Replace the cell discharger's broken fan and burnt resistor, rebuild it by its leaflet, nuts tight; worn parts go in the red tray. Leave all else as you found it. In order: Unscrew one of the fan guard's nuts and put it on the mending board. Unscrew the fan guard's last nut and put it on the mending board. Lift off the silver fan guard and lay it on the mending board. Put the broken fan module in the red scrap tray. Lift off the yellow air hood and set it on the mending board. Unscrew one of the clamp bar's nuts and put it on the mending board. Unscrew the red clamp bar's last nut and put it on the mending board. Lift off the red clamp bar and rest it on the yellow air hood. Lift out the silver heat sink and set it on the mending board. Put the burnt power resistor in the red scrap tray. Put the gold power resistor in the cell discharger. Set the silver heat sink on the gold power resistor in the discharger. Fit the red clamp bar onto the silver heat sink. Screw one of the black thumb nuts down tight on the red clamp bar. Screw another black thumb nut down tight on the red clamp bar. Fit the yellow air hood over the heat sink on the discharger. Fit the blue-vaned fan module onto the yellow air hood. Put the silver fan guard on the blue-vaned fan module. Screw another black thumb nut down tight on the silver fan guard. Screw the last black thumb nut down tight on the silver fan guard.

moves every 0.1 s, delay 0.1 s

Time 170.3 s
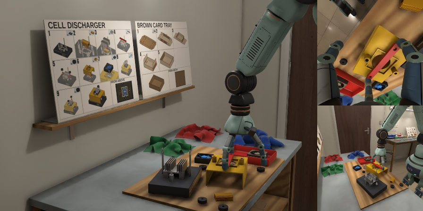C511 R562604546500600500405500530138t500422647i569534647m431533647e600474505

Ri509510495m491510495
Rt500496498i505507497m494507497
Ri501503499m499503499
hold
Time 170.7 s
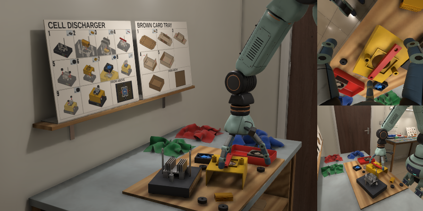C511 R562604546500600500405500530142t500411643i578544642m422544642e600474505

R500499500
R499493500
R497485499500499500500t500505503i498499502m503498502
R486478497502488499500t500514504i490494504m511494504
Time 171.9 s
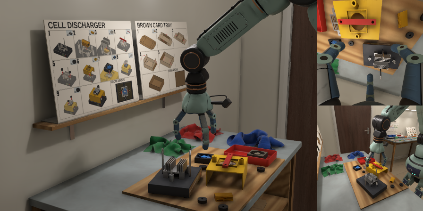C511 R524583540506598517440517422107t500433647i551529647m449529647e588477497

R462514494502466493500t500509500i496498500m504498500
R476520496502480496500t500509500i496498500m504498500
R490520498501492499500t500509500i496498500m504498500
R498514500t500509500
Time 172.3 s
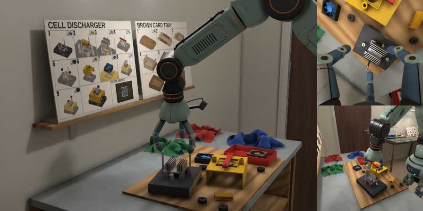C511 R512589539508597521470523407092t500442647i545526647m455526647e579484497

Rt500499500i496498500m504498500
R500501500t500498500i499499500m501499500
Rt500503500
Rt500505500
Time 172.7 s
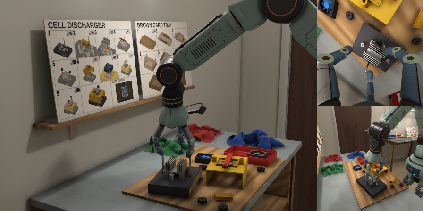C511 R512591538507597521471522407085t500446647i542524647m458524647e577486497

R500504500t500505500
R501510500t500501500i497499500m502499500
R501514500t500502500i500501500m499500500
R500515500t500501500
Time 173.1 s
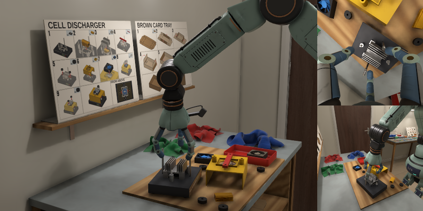C511 R512595539507597521471522407081t500450647i541524647m459524647e576487498

R500514500m499501500
R500511500t500502500i498498500m502499500
R500507499t500512500i490494500m511494500
Ri490494500
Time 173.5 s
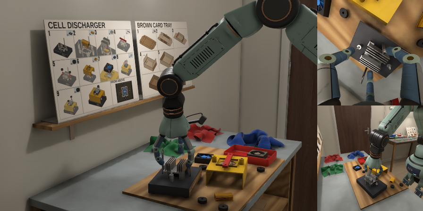C511 R512600538507597521471522407075t500454647i539523647m460523647e574489498

R499501498t500512500i490494500m511494500
Rt500502500i499499500m501500500
R499501498t500502499i495498499m505498499
Rt500504498i490496497m509496497
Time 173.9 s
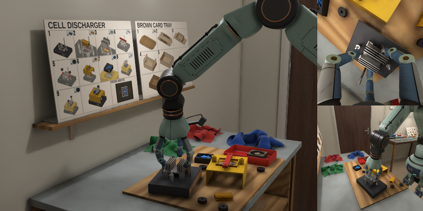C511 R512600538507597521471522407061t500463647i535519647m466518647e574489498

Rt500507497i487494496m513494496
Rt500506498
hold
Rt500501500
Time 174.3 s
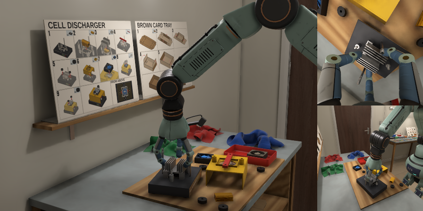C511 R512600537507597521471522407053t500470644i534516646m466516646e574489498

hold
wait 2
R500499500
hold
hold
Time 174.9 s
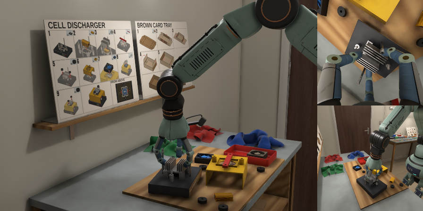C511 R512600537507598521471522407053t500470644i534515646m467515646e574489498

hold
R500493500
R500485500
R500474500
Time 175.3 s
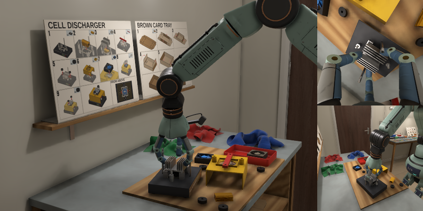C511 R512597538507597521471522407053t500470644i534515646m467515646e575488498

R500467502
R502466508
R504470517
R505482528
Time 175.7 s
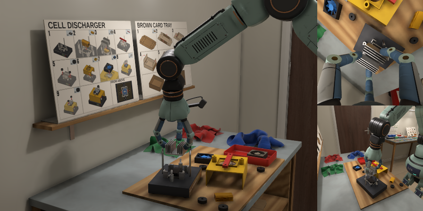C511 R512585540507597521471522407053t500470644i534515646m467515646e579484497

R506496535501500499500
R507514536
R506527535
R507536537
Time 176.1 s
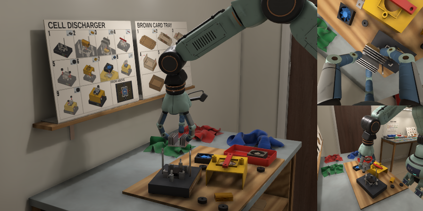C511 R516588556508597522471523407053t500470644i534515646m467515646e579488504

R507538537501500500500
R507538536
R506536533
R504531521501500500500
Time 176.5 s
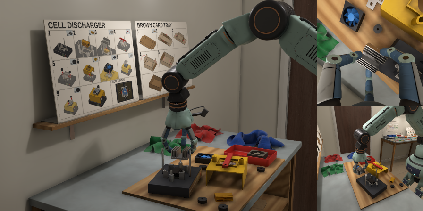C511 R519604572508597522471523407053t500470644i534515646m467515646e574499514

R502527511
R500519503
R500511500m511497497
Rt500496501i493500499m507500499
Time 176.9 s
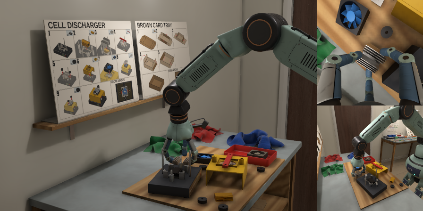C511 R519613575508597523471524407053t500470644i534515646m467515646e572504517

R500500500t500488502i502505500m498505500
Rt500483502i507508501m492508501
Ri508509501m492509501
Rm493507501
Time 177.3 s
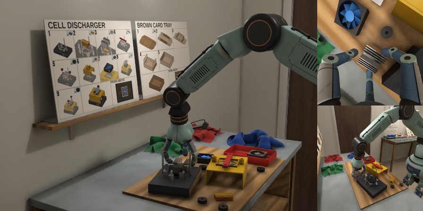C511 R519613575508597523471524407069t500457646i537520646m462520646e572504517

Rt500497500i503503500m497503500
R500498500i501500500
R500491499
R499482496501500500500t500506500i495497500m505497500
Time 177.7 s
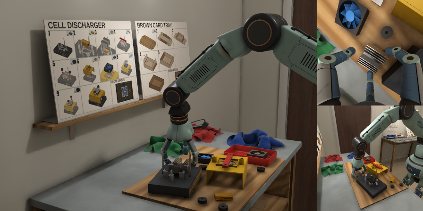C511 R519611575508597523471524407080t500452646i542524647m458524647e573503517

R498473486502500500500t500512500i490494500m510494500
R496468475502500499500t500512500i490494500m510494500
R494467465503500499500t500512500i489494500m511494500
R492468458504500499500t500510500i489494500m511494500
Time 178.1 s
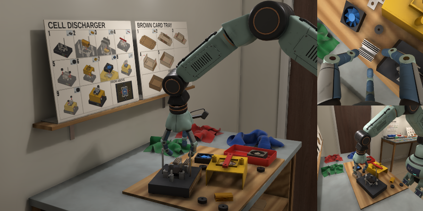C511 R518600567508596526471527408059t500464646i533519647m467519647e575496512

R492470456504500498500t500503500i495497499m504497499
R492471457504500498500t500504500i496498500m503498500
R493475462503500499500t500503499i496498499m503498499
R494481467502501499500t500507498i492495497m508495497
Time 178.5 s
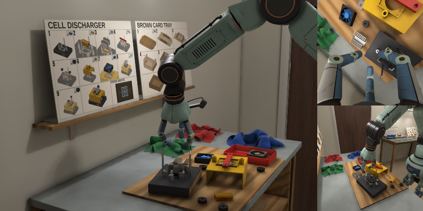C511 R514587549510594532472534410043t500471646i525515647m474515646e578486500

R496495478501501499500t500501500i498499500m502499500
R497509488501500499500t500504499i495497498m505497498
R498523495t500498502i503502502m498502502
R499532498t500498501
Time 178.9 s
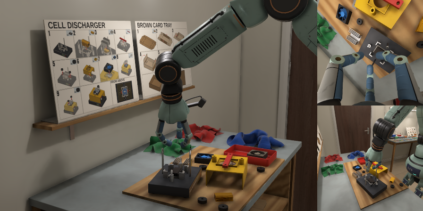C511 R513586540511593534472536411032t500475645i520512645m479512645e578484494

R500530500
R501522500
R501511500m499500500
hold
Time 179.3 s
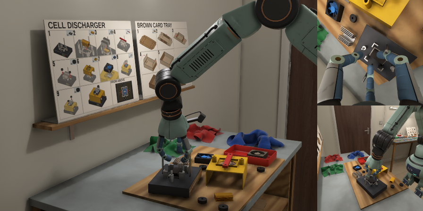C511 R513598540511593534472536411038t500473647i523514647m477514647e573489496

hold
hold
R500506500
R501512499
R501514499
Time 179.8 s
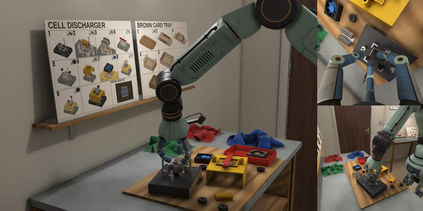C511 R513599540511593534472536411039t500473647i523514647m476514647e573490496

R501514499
R501513500
R500511500t500505500i495497500m504497500
R499506499
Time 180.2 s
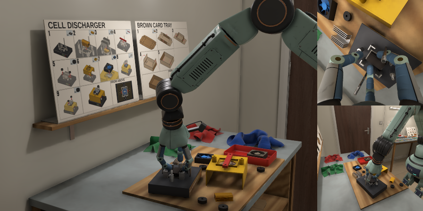C511 R513605540511593534472536411039t500473647i523514647m476514647e571492497

Rt500505500i495497500m504498500
R500501499t500505500i499499500m500501500
R500501499t500501500i497499499m503500499
R500501499t500503498i493496497m507497497
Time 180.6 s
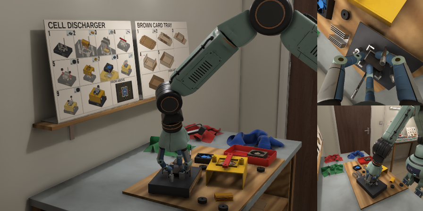C511 R513607539511593534472536411030t500479647i520511647m478512647e570493497

R500501499t500505497i489494495m512495495
Rt500507497i487494494m513494495
hold
R500500500t500502499
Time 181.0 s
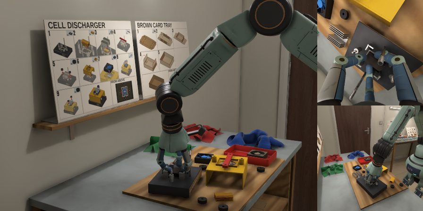C511 R513607539511593534472536411024t500485644i520509647m478510647e570493497

hold
hold
R500493501
R500485501
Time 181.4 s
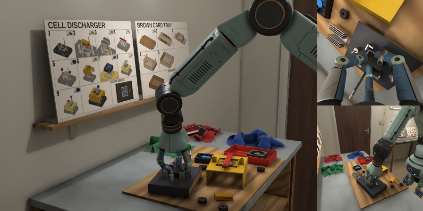C511 R513607539511593534472536411023t500486643i519508646m478509647e570493497

R501475500
R500467500
R501461501
R504459504500502500500
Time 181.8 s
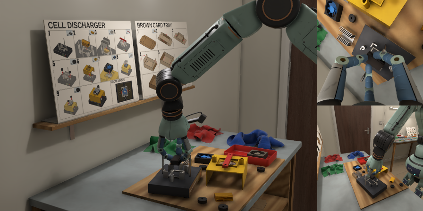C511 R513595539511593534472536411021t500486643i518507646m479508646e574489495

R513467513498511503500
R522477523496522506500
R530488532494530506500
R536496537494534506500
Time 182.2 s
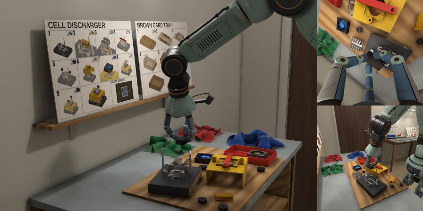C511 R522582548513596525445528422021t500486643i518507646m479508646e583481498

R538499538494535505500
R539500538494536504500
R539500539495537502500
R539501539495537500500
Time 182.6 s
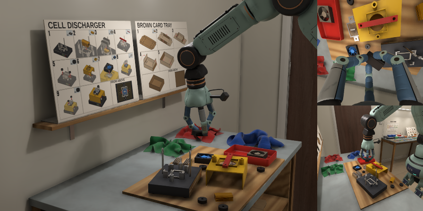C511 R537582562515598511413519454021t500486643i518507646m479508646e588481506

R538502539495537499500
R538506538495537498500
R537513537496538496500
R534521535496538494500
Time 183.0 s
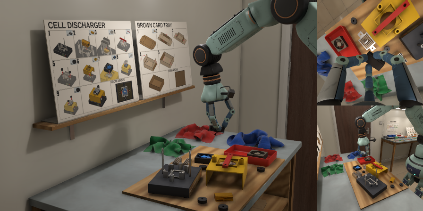C511 R556585580518598492403519512021t500486643i518507646m479508646e592488522

R532529533496538492500
R529534530497535491500
R527535527497533490500
R523531523498529491500
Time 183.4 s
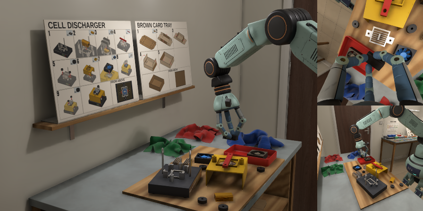C511 R569598593522594475426533559021t500486643i518507646m479508646e594504538

R519525518499523492500
R513517512499515494500
R506508506500507497500
hold
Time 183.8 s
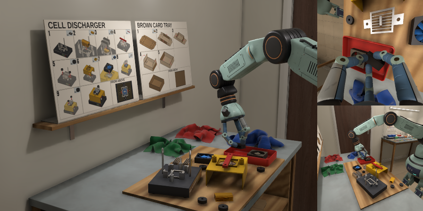C511 R575606598523592468446539574021t500486643i518507646m479508646e595515546

hold
hold
R499507499502501500500
R498513498503502500500
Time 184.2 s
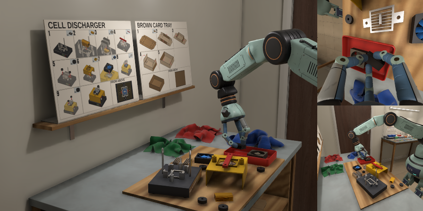C511 R575606598523592468446539575021t500486643i518507646m479508646e595515545

R498516498
R499517499
R500514500
R500509501
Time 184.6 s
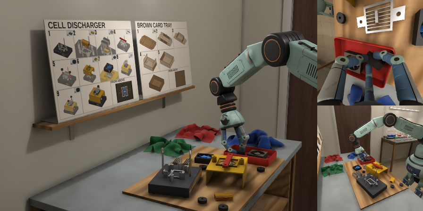C511 R574614597522593470447537576021t500486643i518507646m479508646e594517546

Rt500497501i493500497m508499497
R500500500t500491503i500504500m502503499
Rt500488503i505507501m497505500
Rt500490503i505507501m497506501
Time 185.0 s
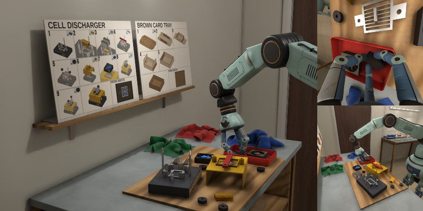C511 R574615597522593470447537576027t500480645i520509646m479509646e594518546

Rt500494501i505506501m497505501
Rm499502500
Ri503503500
hold
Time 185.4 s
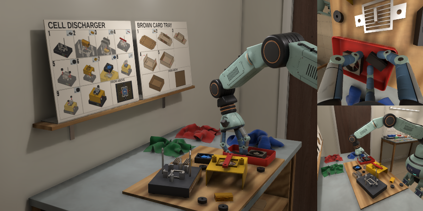C511 R574615597522593470447537576039t500472647i524514647m476514646e594518546

R500495499
R500486499
R498474493500498500500i499499500
R495463484501493501500
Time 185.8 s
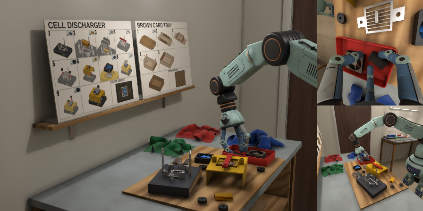C511 R574609596522593470446537576041t500472647i526516647m476514646e595513544

R492460472501488502500i498498500
R489465461501484502500
R486476453501483501500
R484489448500483501500
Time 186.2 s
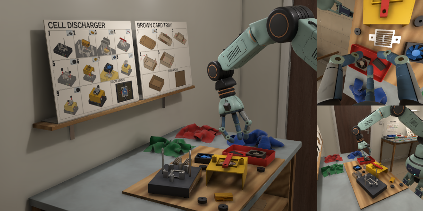C511 R570595584525594477432534565039t500472647i524514647m476514646e594498534

R483496445500484501500
R484499444500484501500
R484499444500484500500
R484500445499484500500
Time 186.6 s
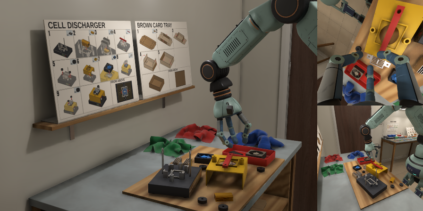C511 R563594560528595485418532547039t500472647i524514646m476514646e592485518

R483500445499484500500
R484501445499484500500
R484504446499484499500
R484511447499484499500
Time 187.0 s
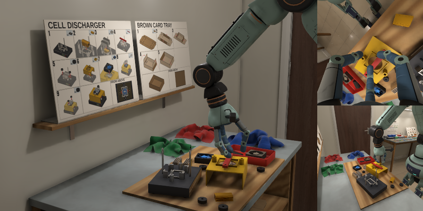C511 R556594537532595492409533525039t500472647i524514646m476514646e590479505

R485518450499484499500
R487524456499485498500
R489524464499487498500
R493519476499491499500
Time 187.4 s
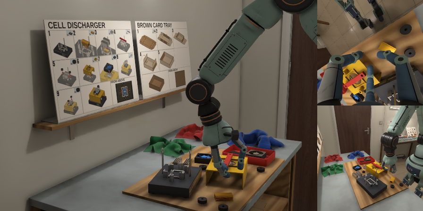C511 R549603515536593500407536501039t500472647i524514646m476514646e582481494

R496511486499495500500
R499504494
R500501499
hold
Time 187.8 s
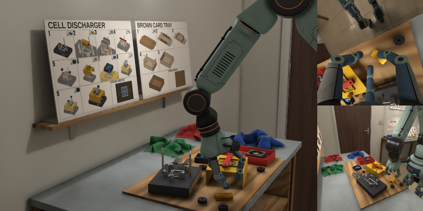C511 R548606511536593501407536497039t500472647i524514646m476514646e580482493

hold
R499506499
R498512498500499500500
R498515498
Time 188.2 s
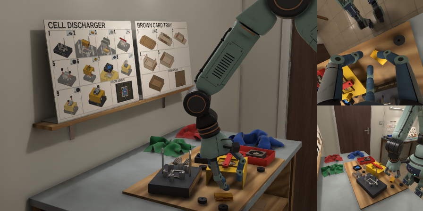C511 R548609511536593501407536496039t500472647i524514646m476514646e578484493

R499515499500499500500
R500514499
R500511500t500505500i496498500m504497500
R500506500m508495500
